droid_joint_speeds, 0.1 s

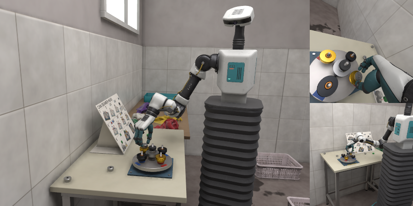R joints 0 28 113 8 -80 34, 435 -388 955, -1 0 -100, 90 -43 0, 32, tips 14 23 124, 23 70 125, 6 70 125, -10 42 56, -22 41 51. Torso joints 450. Base. Camera 1445 43 1379, -92 -35 -20, -36 93 2

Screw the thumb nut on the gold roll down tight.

[-0.20, 0.91, -0.11, 1.78, 0.86, -1.55, 0.65, 0.000, 0.000, 0.000, 0.001, 0.012, 0.000, 0.000, 0.000, 0.000, 0.000, -0.010, 0.030, -0.007, -0.001, 0.032, 0.000, 0.000, 0.000, 0.00]
